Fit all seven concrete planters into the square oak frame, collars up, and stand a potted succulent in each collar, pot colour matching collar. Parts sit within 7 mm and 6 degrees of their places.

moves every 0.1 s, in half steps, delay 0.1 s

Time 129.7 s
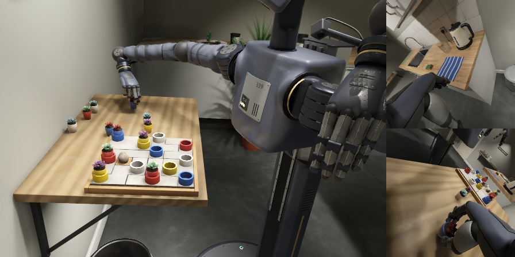C526 R437622578500600500555500417030t515523624i524568625m507568625r490541561l479539556e495564581 L556556350500600500563500577096t515512623i521394624m504394625r487393622l472396602e628557339

R505410486t500507499r500501499l500501498
R511412467t500508499r500500499
R519434442m500496499r500500498
R527462419l500501499
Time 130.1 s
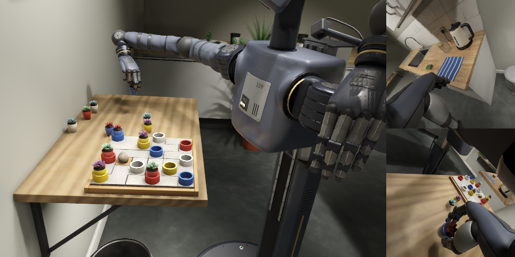C526 R440604570499600501556501417030t515523625i524567625m507568625r490541560l478540554e499560583 L556556350500600500563500577096t515512623i521394624m504394625r487393622l472396602e628557339

R532484407
R533496403
R533500401
R533502401
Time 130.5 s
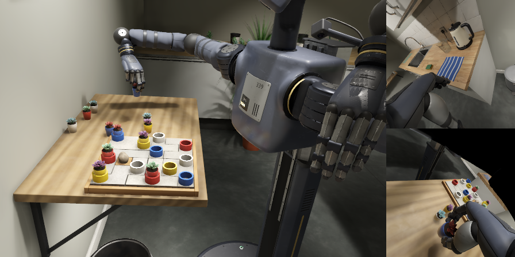C526 R447601550499600501556501417029t515523625i524567625m507568626r490541559l478541553e505558586 L556556350500600500563500577096t515512623i521394624m504394625r487393622l472396602e628557339

R533502401
R533502401
R533502401
R531500401
